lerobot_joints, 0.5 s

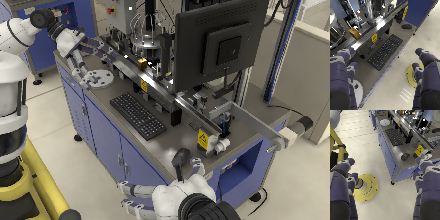R joints 63 54 -9 134 -62 88 -82, 425 -228 298, 21 77 -60, 96 -27 -1, 202, tips 29 -117 235, 29 116 235, -29 116 235, -29 -116 235. L joints 65 86 -33 113 -59 74 -111, 606 490 244, 45 -61 -66, -80 -60 1, 202, tips 29 117 235, 29 -117 234, -29 -117 234, -29 117 234. Torso joints 474. Camera 105 -643 1048, 46 59 -66, 79 -61 1
{"right_j1.pos": 63.4, "right_j2.pos": 54.4, "right_j3.pos": -8.9, "right_j4.pos": 134.2, "right_j5.pos": -61.7, "right_j6.pos": 88.1, "right_j7.pos": -82.2, "right_grip.pos": 100, "right_thumb_x.pos": 29.5, "right_thumb_y.pos": -116.6, "right_thumb_z.pos": 234.7, "right_index_x.pos": 29.5, "right_index_y.pos": 116.3, "right_index_z.pos": 234.7, "right_middle_x.pos": -29.5, "right_middle_y.pos": 116.3, "right_middle_z.pos": 234.7, "right_ring_x.pos": -29.5, "right_ring_y.pos": -116.3, "right_ring_z.pos": 234.7, "left_j1.pos": 64.6, "left_j2.pos": 86.4, "left_j3.pos": -32.9, "left_j4.pos": 113.5, "left_j5.pos": -59.3, "left_j6.pos": 73.8, "left_j7.pos": -111.1, "left_grip.pos": 100, "left_thumb_x.pos": 29.5, "left_thumb_y.pos": 116.9, "left_thumb_z.pos": 234.5, "left_index_x.pos": 29.5, "left_index_y.pos": -116.9, "left_index_z.pos": 234.5, "left_middle_x.pos": -29.5, "left_middle_y.pos": -116.9, "left_middle_z.pos": 234.5, "left_ring_x.pos": -29.5, "left_ring_y.pos": 116.9, "left_ring_z.pos": 234.5, "t1.pos": 473.7}

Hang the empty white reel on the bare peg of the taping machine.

{"right_j1.pos": 60.2, "right_j2.pos": 56.5, "right_j3.pos": -5.1, "right_j4.pos": 133.0, "right_j5.pos": -59.4, "right_j6.pos": 89.5, "right_j7.pos": -85.2, "right_grip.pos": 100, "right_thumb_x.pos": 29.5, "right_thumb_y.pos": -116.6, "right_thumb_z.pos": 234.7, "right_index_x.pos": 29.5, "right_index_y.pos": 116.3, "right_index_z.pos": 234.7, "right_middle_x.pos": -29.5, "right_middle_y.pos": 116.3, "right_middle_z.pos": 234.7, "right_ring_x.pos": -29.5, "right_ring_y.pos": -116.3, "right_ring_z.pos": 234.7, "left_j1.pos": 59.7, "left_j2.pos": 95.8, "left_j3.pos": -35.8, "left_j4.pos": 116.7, "left_j5.pos": -69.9, "left_j6.pos": 65.4, "left_j7.pos": -96.8, "left_grip.pos": 100, "left_thumb_x.pos": 29.5, "left_thumb_y.pos": 116.9, "left_thumb_z.pos": 234.5, "left_index_x.pos": 29.5, "left_index_y.pos": -116.9, "left_index_z.pos": 234.5, "left_middle_x.pos": -29.5, "left_middle_y.pos": -116.9, "left_middle_z.pos": 234.5, "left_ring_x.pos": -29.5, "left_ring_y.pos": 116.9, "left_ring_z.pos": 234.5, "t1.pos": 473.6}
